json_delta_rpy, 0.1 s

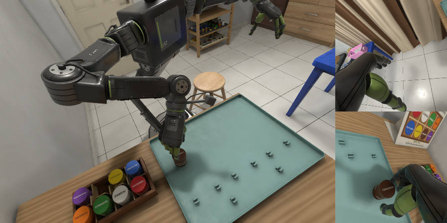R 406 -381 83, -1 1 -100, 34 -94 -1, 38, tips 15 10 124, 16 82 126, 6 44 74, -10 40 66, -21 39 60. L 438 280 208, 0 0 -100, -100 0 0, 96, tips 15 12 123, 21 -106 124, 4 -106 125, -13 -107 122, -28 -104 102. Base. Camera 607 -566 570, -52 45 -73, 77 62 -17

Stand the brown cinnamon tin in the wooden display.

{"right": {"position": {"x": 1.7, "y": -2.3, "z": -3.3}}}
